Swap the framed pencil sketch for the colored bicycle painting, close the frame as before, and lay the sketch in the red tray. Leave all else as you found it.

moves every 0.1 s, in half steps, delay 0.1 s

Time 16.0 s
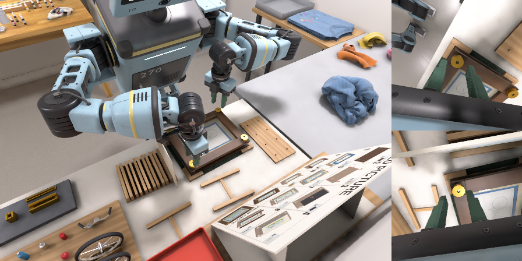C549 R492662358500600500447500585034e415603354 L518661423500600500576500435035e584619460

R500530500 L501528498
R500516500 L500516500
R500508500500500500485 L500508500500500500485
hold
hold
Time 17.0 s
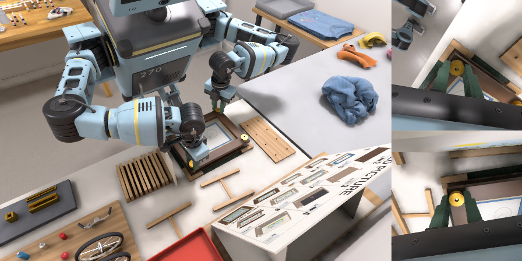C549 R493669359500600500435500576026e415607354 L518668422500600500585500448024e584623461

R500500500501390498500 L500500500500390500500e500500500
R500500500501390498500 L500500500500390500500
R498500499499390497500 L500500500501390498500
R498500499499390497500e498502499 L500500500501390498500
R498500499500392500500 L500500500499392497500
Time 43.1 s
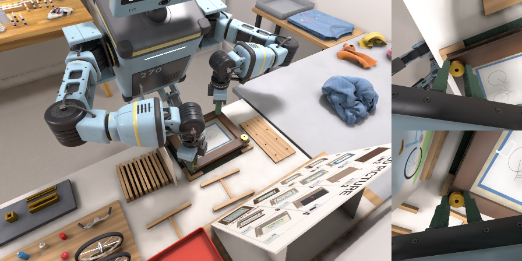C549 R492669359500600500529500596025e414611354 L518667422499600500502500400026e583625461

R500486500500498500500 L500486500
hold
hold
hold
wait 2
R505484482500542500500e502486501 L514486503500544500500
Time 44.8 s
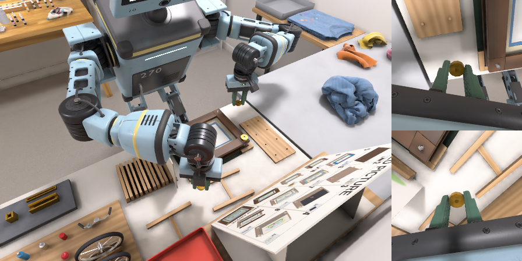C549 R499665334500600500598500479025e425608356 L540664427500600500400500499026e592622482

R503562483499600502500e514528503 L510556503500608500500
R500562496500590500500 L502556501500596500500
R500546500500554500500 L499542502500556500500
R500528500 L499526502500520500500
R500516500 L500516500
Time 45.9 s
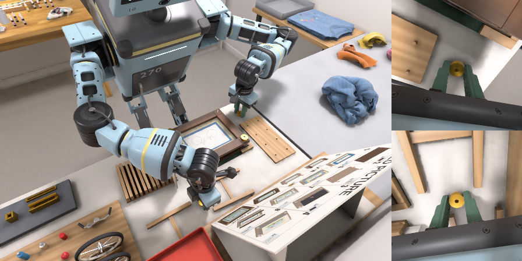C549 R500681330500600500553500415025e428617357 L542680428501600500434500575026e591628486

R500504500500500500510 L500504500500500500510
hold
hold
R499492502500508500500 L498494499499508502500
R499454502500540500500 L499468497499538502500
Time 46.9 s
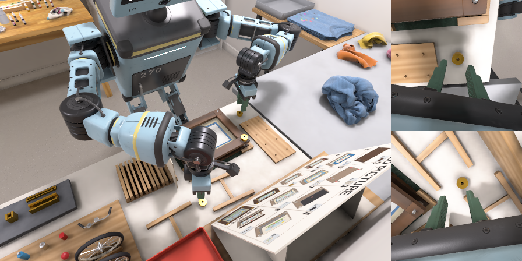C549 R498664335500600500495500400035e423607356 L542666427500600500486500599036e592622485

R464496581502578501500e451488493 L496474450500574500500
R464500583502578501500e459488495 L495488444500574500500
R466496584502578501500 L495496440500574500500
R462500587502580501500 L496498438500576500500
R464498588502582501500 L496496438498578499500
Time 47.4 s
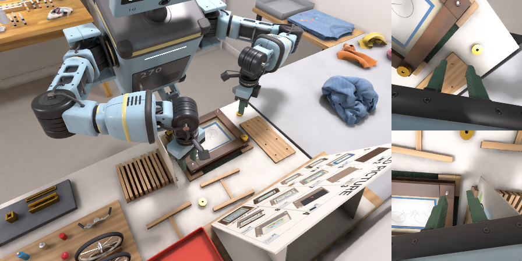C549 R488661357500600499428500431035e410603354 L541660413500600501554500584036e589619472

R464498588502582501500 L496498438498576499500
R463498589502580501500e483484502 L496498438500576500500
R463498589502580501500e489478503 L494498437500578500500
R462498587502582501500e494480503 L494498437499578502500
R464498583502580501500 L495498440499576502500
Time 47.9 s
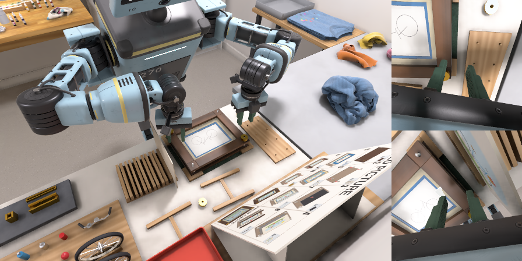C549 R477660381500600500400500501035e404599354 L540659396500600500597500525036e582618458

R470500573502568501500e504474505 L496498450498564499500
R484500541500538500500e504476505 L498498471498536499500
R495500513500512500500
hold
hold
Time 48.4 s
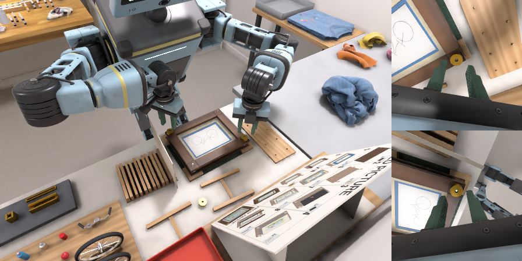C549 R470660395500600500412500547035e405594355 L539659385500600500598500480036e578618450

R501522498 L500524500
R503542499 L499546502e501516503
R503542499 L499544502
R501528498 L500528500
R500516500 L500516500
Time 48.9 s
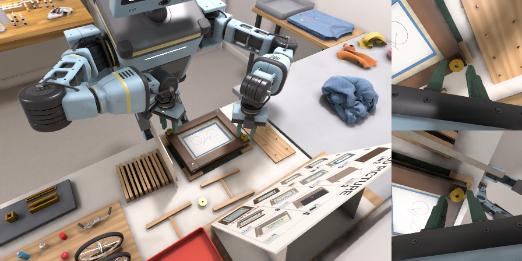C549 R471667395500600500412500547035e406598354 L539666385500600500598500481036e578620451

R500508500501500498484 L500506500500500500485
L500502500
hold
hold
R501500498500492500500 L500502500500492500500
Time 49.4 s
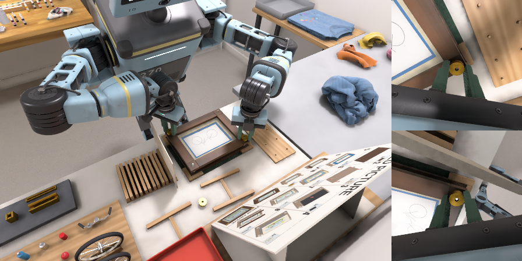C549 R471669395500600501412500547025e406599354 L539668385500600500598500481026e578622451

R501500498500454500492 L500502500500454500500
R501500498500412500500e503500499 L500502500500412500490e500502500
R501500498500394500500 L500502500500394500500
R501500498498390499500 L500502500500392500500
R501500498498390499500e502502501 L500502500500390500500
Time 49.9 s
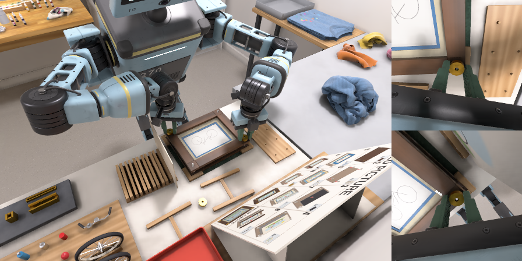C549 R471669395500600501400500494025e406600354 L539668385500600500594500535026e578622451

R501500498500390500500 L500502500499390497500
R501500498500390500500 L500502500499390497500
R501500498500390500500e500502500 L500502500500390500500e498504499
R501500498501390498500 L500502500500392500500
R501500498501392498500e498500499 L500502500500392500500
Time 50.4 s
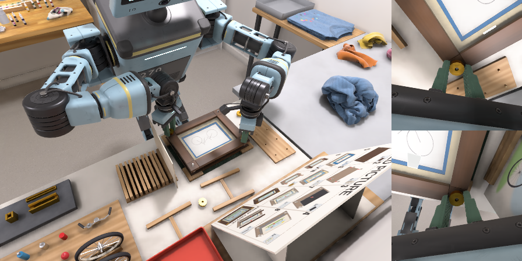C549 R471669395499600500456500410025e407601354 L539668385500600500516500599026e577624451

R501500498500392500500 L500502500500390500500
R501500498500390500500 L500502500500390500500
R501500498500390500500e500502500 L500502500498390499500e500506500
R501500498500390500500 L500502500498390499500
R501500498500390500504e497500498 L500502500498390499500
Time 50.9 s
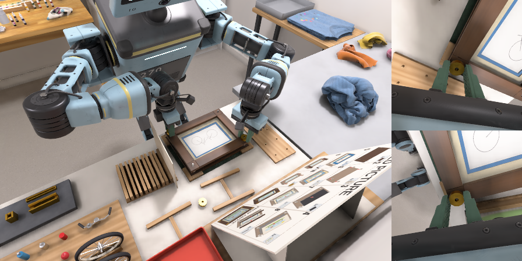C549 R471669395499600500556500417025e406602353 L539668385500600500423500564026e577626451

R501500498501390498500 L500502500500390500500
R501500498499392497500 L500502500500392500500
R501502498498392499500e501498498 L499502502498392499500
R501502498500390500500 L499502502498390499500e500508500
R501502498500390500500 L499502502500390500500
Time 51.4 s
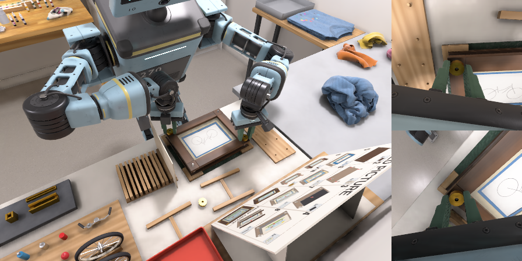C549 R471669395500600499600500506025e406603353 L539668385500600500406500465026e576630451

R501500498501390498500 L498502499500390500500
R500500500501390498500 L498502499500390500500
R500502500501390498500e498502499 L498502499500392500500e495510497
R500502500501390498500 L498502499500392500500
R500502500501390498500 L498502499500390500500
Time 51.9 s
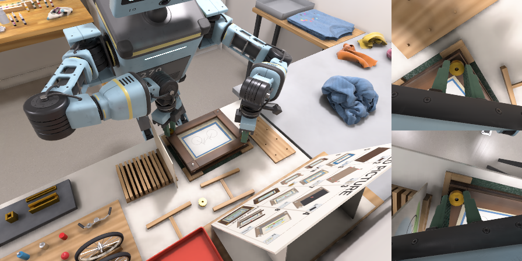C549 R471669395500600500544500590024e406604353 L539668385500600500483500401026e575632451

R501502498500398500500e497502498 L498502499500398500500
R501502498500438500500 L498502499500438500500
R501502498500480500500 L498502499500478500500
hold
R499502497500500500500
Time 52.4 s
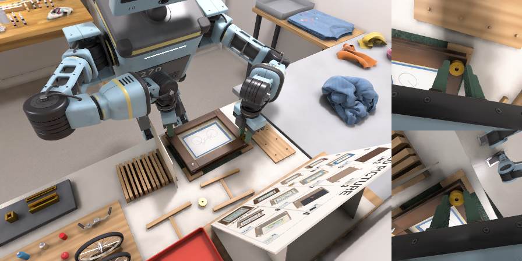C549 R471669395500600500476500597024e406604353 L539668385500600500551500414026e574635451

hold
hold
R499502497500548500515 L498502499500548500515e519458504
R501502498500594500509 L498502499500594500507e523442504
R501500498500610500500 L503500499500610500500
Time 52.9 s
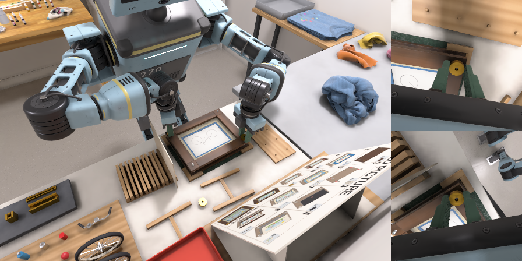C549 R471669395501600500489500599028e406604353 L539668385500600500539500408033e575631451

R500498500500610500500e503494502 L500498500501610503500
R499500502500610500500 L502500501502610501500e503486502
R500500500500610500500 L503500499500610500500
R500500500500610500500 L501498498500608500500
R500502500502608501500 L499502502502608501500
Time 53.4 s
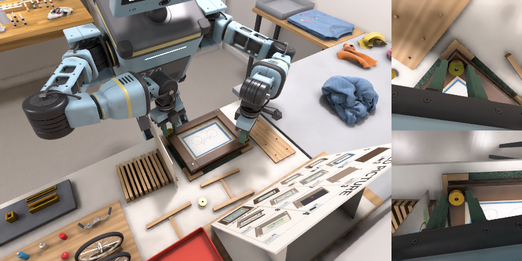C549 R471669395501600500587500550033e406603353 L539668385500600500432500427033e577625451

R500500500500608500500e502494501 L500498500502610501500e501488498
R500500500499610502500 L500500500500610500500
R499500502499610502500 L500500500500610500500
R500500500500610500500e502496501 L500502500500610500500
R500500500500608500500 L500500500500608500500
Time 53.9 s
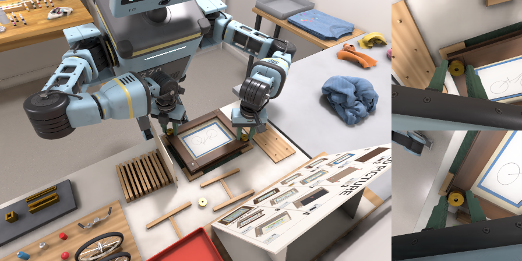C549 R471669395500600499591500459033e406603353 L539668385500600500401500513033e577624451

R500500500500608500500e500494500 L500498500502608501500e502488501
R500500500500610500500 L500498500502610501500
R500500500500610500500 L500500500500610500500
R500500500500610500500e500494500 L500502500500610500500
R500500500500610500500 L500500500500610500500
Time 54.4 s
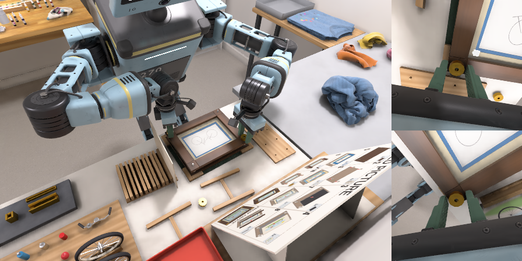C549 R471669395499600500511500401033e406602353 L539668385500600500461500592033e578622451

R500500500500608500500 L500500500500608500500
R500500500500608500500e499496502 L500500500502608501500e501488498
R500500500500610500500 L500500500502610501500
R500500500500610500500e500496500 L500500500500610500500
R500500500500610500500 L500500500500610500500
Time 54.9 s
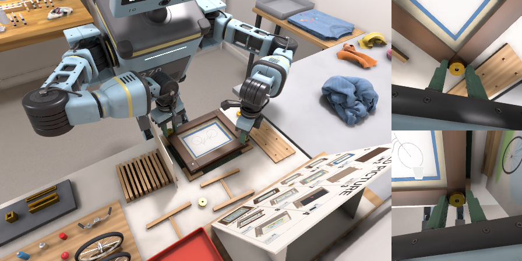C549 R471669395500600500419500441033e406601354 L539668385500600500560500580033e578620451

R500500500500610500500e497490501 L500500500500610500500
R500502500500610500500 L500502500502610501500
R500498500500602500500 L500498500502602501500e500494500
R500498500500562500500 L501498498500562500500
R500502500500514500487 L500502500500514500487
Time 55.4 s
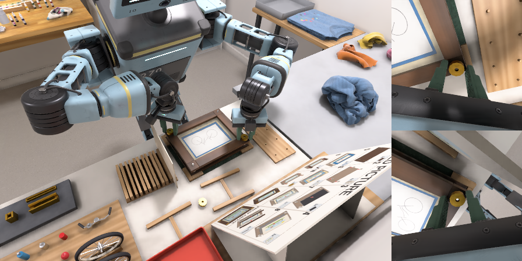C549 R471669395500600500408500539033e406599354 L539668385500600500599500489033e578619451

R500502500500456500500 L500502500500456500500
R500500500501412498500 L500498500498412499500
R501500498501392498500e498504499 L500498500498394499500e502498501
R501500498500390500500 L500498500500390500500
R501500498498390499492 L500498500500390500492
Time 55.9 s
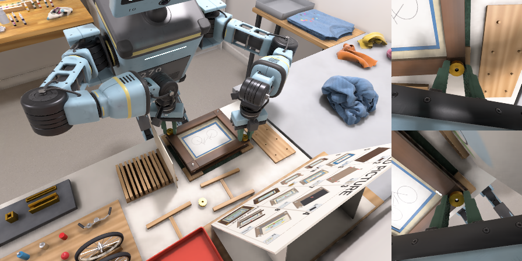C549 R471669395500600501400500493025e406600354 L539668385500600500594500535026e578620451

R501500498500390500500e502500501 L500498500498390499500
R501500498500390500500 L500498500498390499500
R501500498501390498500 L500500500500390500500
R501500498501390498500 L500500500500390500500e499502497
R501500498501392498500e500500500 L500500500500390500500
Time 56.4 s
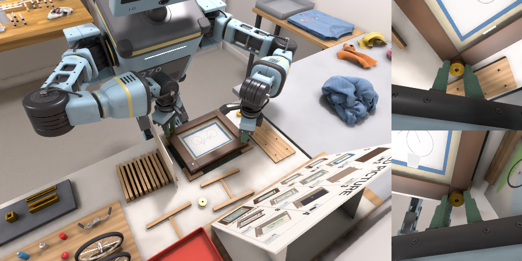C549 R471669395499600500456500410025e406601354 L539668385500600500516500599025e578622452

R501500498500392500500 L500500500500390500500
R501500498498390499500 L500500500500390500500
R501500498499390497500e498502499 L500500500500392500500
R501500498501390498500 L500500500499392497500e500502500
R501500498500390500500 L500500500499390497500
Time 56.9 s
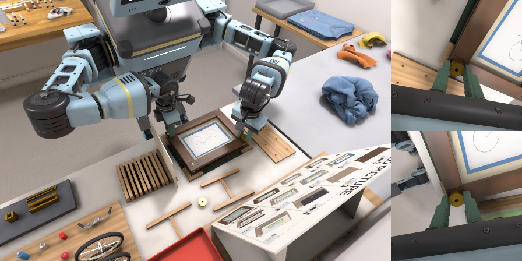C549 R471669395500600500556500417025e406602353 L539668385500600500423500564025e578623451

R501500498498390499500 L500500500500390500500
R501500498498390499500e497500498 L500500500500390500500
R502500497498390499500 L498500499498390499500
R502500497499390497500 L498500499498390499500e500504500
R502500497501392498500 L500500500500392500500
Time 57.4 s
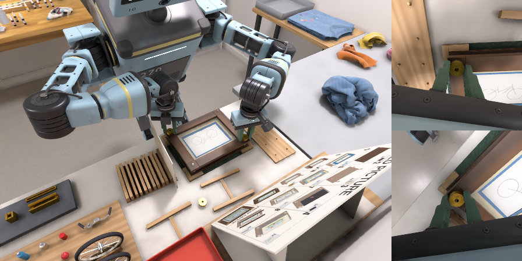C549 R471669395500600500600500507025e406603353 L539668385500600500406500465025e577625451

R502500497501392498500e496500500 L500500500500392500504
R502500497499390497500 L500500500500390500500
R501502498499390497500 L500500500498390499500
R501502498498390499500e498500499 L500500500498390499500
R501502498500390500500 L500500500498390499500
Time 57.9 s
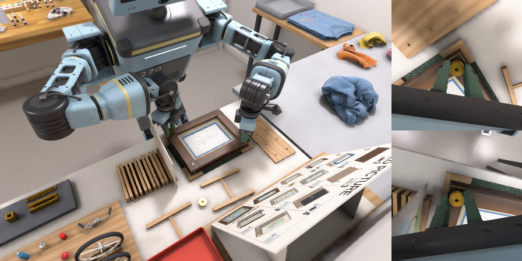C549 R470669395500600500534500594025e406604353 L539668385500600500494500400024e576627451

R501502498500398500500 L500500500498398499500e501506498
R501502498500438500500 L500500500498436499500
R501502498501478498500
hold
hold
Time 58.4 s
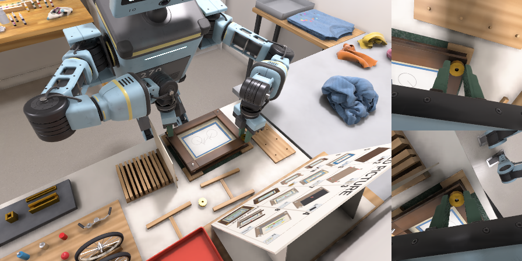C549 R470669395501600501475500597025e405605353 L539668385500600500551500414024e576628451

R503502499500548500515e502488501 L500500500500546500514
R503502499500594500508 L500500500500594500509
R501502498499610502500 L500500500500608500500
R500500500499610502500 L500502500502608501500
R500498500500610500500e503494502 L501500498502610501500
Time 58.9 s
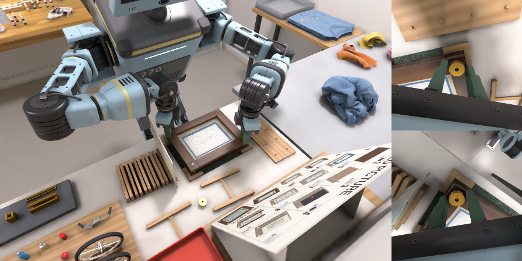C549 R471669395500600500530500595033e406604353 L539668385500600500498500400033e577627451

R500500500500610500500 L501498498500610500500e504488500
R500500500500610500500 L500498500500610500500
R500500500500610500500 L500500500502610501500
R500500500500610500500e502496501 L500500500502610501500
R500500500500608500500 L500500500500608500500
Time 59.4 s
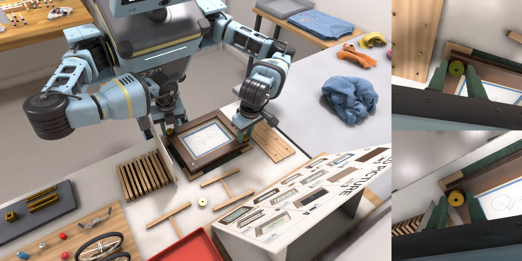C549 R471669395500600500598500521033e406604353 L539668385500600500412500452033e577625451

R499500502500608500500 L500500500500608500500e503488502
R500500500500610500500 L500500500502610501500
R500500500499610502500e504490500 L500500500502610501500
R500500500502610501500 L500500500500610500500
R500500500500610500500 L500500500500610500500
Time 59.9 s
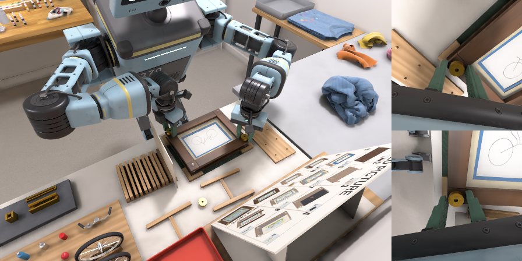C549 R471669395500600499567500426033e406602353 L539668385500600500414500552033e578623451

R500500500500610500500e500496500 L500500500502608501500e500492500
R500500500500608500500 L500500500502608501500
R500500500500608500500 L500500500500610500500
R500500500500610500500e500494500 L500502500500610500500e502492501
R500500500500610500500 L500500500500610500500
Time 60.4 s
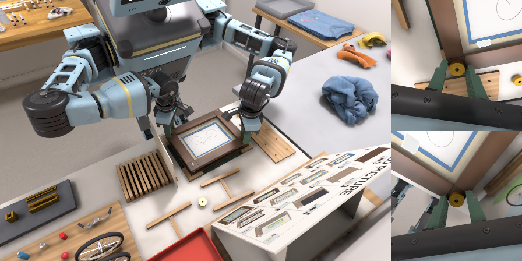C549 R471669395500600500460500408033e406601354 L539668385500600500513500599033e578621451

R500500500502610501500 L500498500500610500500
R500500500502610501500e497492501 L500500500502608501500
R500500500500608500500 L500500500502608501500e502492501
R499500502500608500500 L500500500500610500500
R500500500500610500500 L501498498499610502500
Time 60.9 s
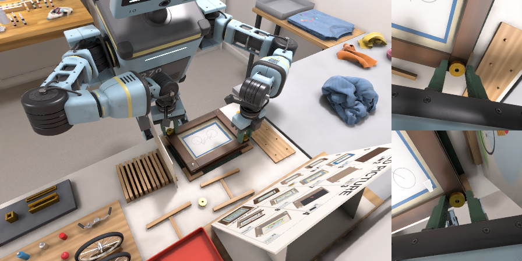C549 R471669395500600501401500489033e406599354 L539668385500600500592500539033e578619451

R500502500500602500500 L500504500502602501500
R500500500500562500500 L500500500500562500500
R500500500500514500487 L500500500500514500487
R500498500500456500500 L500500500500458500500e500496500
R500500500500412500500 L500500500500412500500
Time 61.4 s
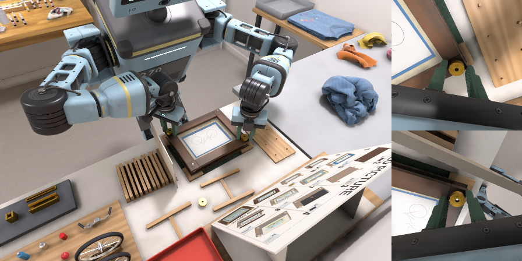C549 R471669395500600501411500545032e406600354 L539668385500600500598500482028e578620451

R501500498500394500500e500502500 L500500500500392500500
R501500498500390500500 L500500500498390499500e500502500
R501500498498390499500 L500500500498390499492
R501500498501390498490 L500500500500390500500
R501500498501390498500e500504500 L500500500500390500500e500504500
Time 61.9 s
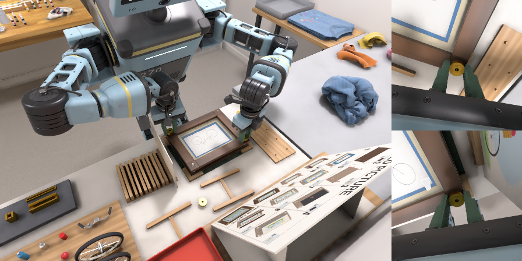C549 R471669395499600500412500453026e406600354 L539668385500600500571500570026e578620452

R501500498500392500500 L498500499500392500500
R501500498499390497500 L498500499500392500500
R501500498501390498500e498502499 L498500499500390500500e500502500
R501500498500392500500 L498500499498390499500
R501500498500390500500 L498500499498390499500
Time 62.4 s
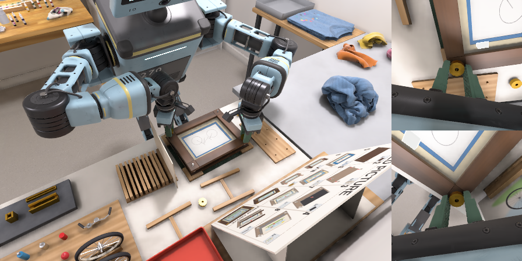C549 R471669395499600500496500400026e406602353 L539668385500600500475500597025e578622451

R501500498501390498500e498498499 L498500499498392499500
R501500498501392498500 L498500499498392499500
R501500498500390500500 L498500499498390499500e498502499
R501500498500390500500 L499500497500390500500
R501500498500392500500 L499502497500390500500
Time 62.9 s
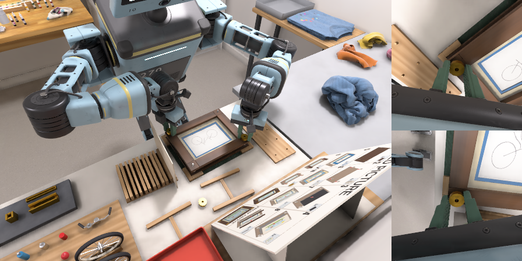C549 R471669395500600500585500447026e406602353 L539668386500600500404500527025e578623451

R501500498501390498500e497502501 L499502497498390499500e498508499
R501500498501390498500 L499502497498392499500
R501500498500390500500 L499502497498390499500e500504500
R501500498501390498500e496500500 L501502498498390499500
R501500498501390498500 L501502498500390500500
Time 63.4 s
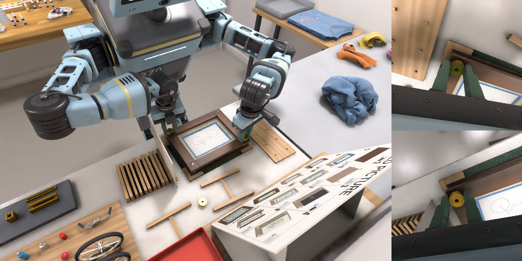C549 R471669395500600500588500547026e406604353 L539668385500600500429500430025e577625451

R501500498501392498500 L501502498500390500500
R501500498501392498500e497504498 L500502500498390499500
R501502498501390498500 L500502500498390499500e499512497
R501502498501398498500 L500502500500400500500
R501502498501436498500 L500502500500438500500
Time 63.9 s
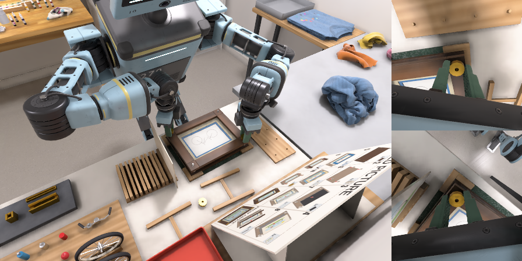C549 R471669395500600500494500600026e406604353 L539668385500600500534500406025e577628451

L500502500500478500500
hold
hold
R501502498500546500514 L500502500500546500514
R501502498500594500507 L500502500500594500508
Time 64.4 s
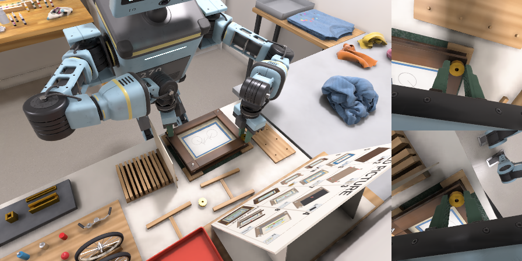C549 R471669395500600500480500598027e406604353 L539668385500600500547500412027e576628451

R500500500500610500500e500494500 L500500500500608500500e503486499
R500500500500610500500 L500498500500608500500
R500500500500610500500 L500498500500610500500
R500500500500610500500e502496501 L500500500502610501500
R500500500500608500500 L501500498502610501500
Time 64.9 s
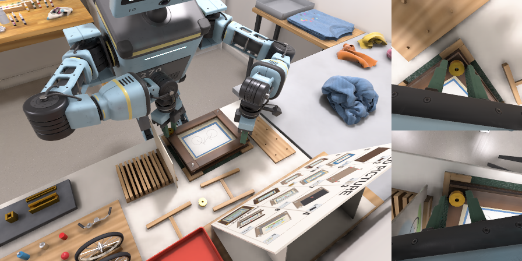C549 R471669395501600500567500574033e406604353 L539668385500600500457500409033e577626451

R500500500500608500500 L502500501500610500500e503490502
R499500502500610500500e500492500 L500500500500608500500
R499500502500610500500 L500498500500608500500
R500500500502610501500 L500500500502610501500
R501500498502610501500 L500502500502610501500e502490501
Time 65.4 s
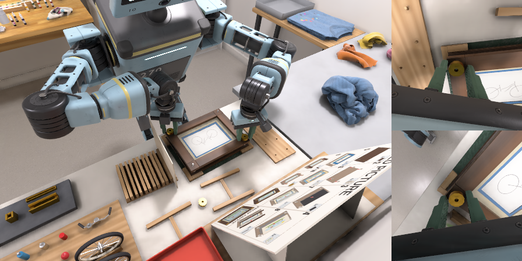C549 R471669395500600499595499469033e406603353 L539668385500600500400500502033e578624451

R500500500499608502500 L500500500500610500500
R500500500499608502500e504490500 L500498500500610500500
R500500500500610500500 L500500500500608500500
R500500500500610500500 L500500500500608500500
R500500500500608500500e500496500 L500500500500610500500e502488501
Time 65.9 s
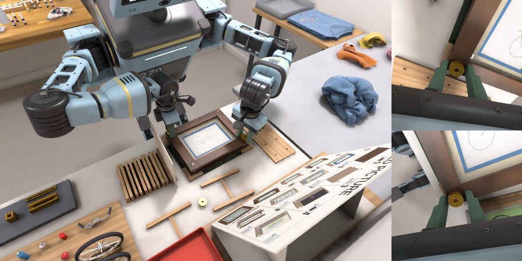C549 R471669395500600500521500402033e406602353 L539668385500600500451500587033e578622451

R502500501500610500500 L500502500502610501500
R500500500500610500500 L500500500500610500500
R500500500500608500500e500496500 L500500500500610500500
R500500500500610500500 L500500500500608500500
R500500500500610500500e497490501 L500500500500608500500
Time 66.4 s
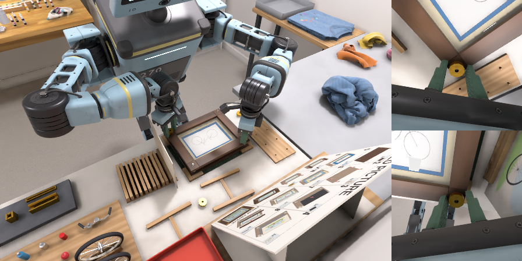C549 R471669395500600500433500425033e406601354 L539668385500600500543500590033e578621452

R499500502500610500500 L500500500502610501500e501492498
R499498502500608500500 L500498500502610501500
R500500500500608500500 L501498498500610500500
R500502500500602500500 L500502500500602500500
R501500498500564500500 L500500500500562500500
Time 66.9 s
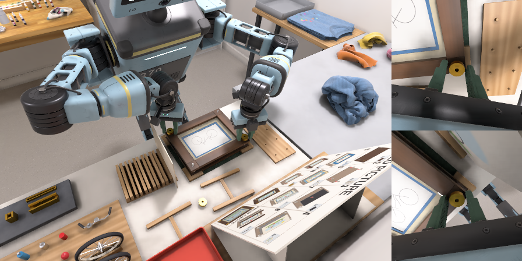C549 R471669395500600500405500530033e406600354 L539668385500600500600500498033e578619451

R500500500500514500487 L500500500500514500487
R500500500500456500500 L500500500500456500500e500496500
R500500500500412500500 L500500500500412500500
R501500498501394498500e497500501 L500500500500394500500
R501500498501390498500 L500500500498390499500
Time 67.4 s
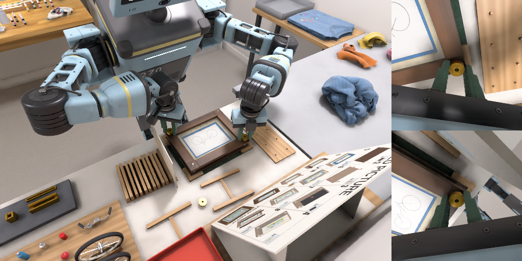C549 R471669395500600500400500504026e406600354 L539668385500600500597500525026e578620451

R501500498500390500492 L500500500498390499491e500500500
R501500498500390500500 L500500500500390500500
R501500498500390500500e501504498 L500500500500390500500
R501500498500392500500 L500500500498392499500
R501500498501390498500e500500500 L498502499498390499500
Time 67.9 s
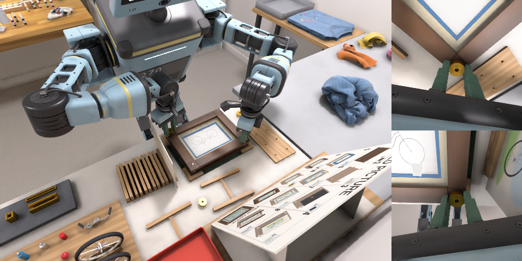C549 R471669395499600500438500421025e406601354 L539668385500600500537500593026e578620451

R501500498501390498500 L498502499500390500500
R499500497499392497500 L498502499500392500500e500504500
R499500497499390497500 L498502499498390499500
R499500497500390500500e500498500 L498502499498390499500
R499500497500390500500 L498502499498390499500
